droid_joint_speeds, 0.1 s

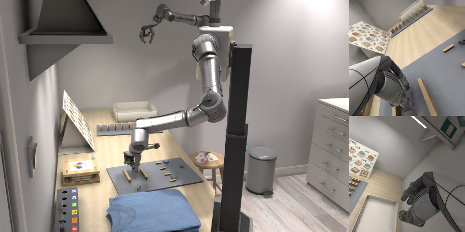R joints 52 95 -31 131 83 -71 46, 550 -365 552, 0 -1 -100, 99 17 0, 22, tips 15 32 134, 26 70 136, 7 70 135, -11 43 71. L joints -22 54 0 98 92 -52 -69, 339 521 27, 4 -4 -100, -65 76 -6, 2, tips 17 -37 123, 19 -63 124, 7 -47 73, -11 -44 64. Torso joints 904. Base. Camera -171 1937 772, 21 -93 -30, -97 -23 2

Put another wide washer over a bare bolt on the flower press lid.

[0.01, -0.01, 0.00, 0.00, 0.00, -0.01, 0.00, 0.79, 0.000, 0.000, 0.000, 0.000, 0.000, 0.000, 0.000, 0.000, 0.000, 0.000, 0.000, 0.000, -0.19, 0.22, 0.30, 0.33, 0.15, -0.05, 0.30, 1.00, 0.000, 0.000, 0.000, 0.000, 0.000, 0.000, 0.000, -0.010, 0.010, 0.000, 0.000, 0.000, 0.000, 0.000, 0.000, 0.00]
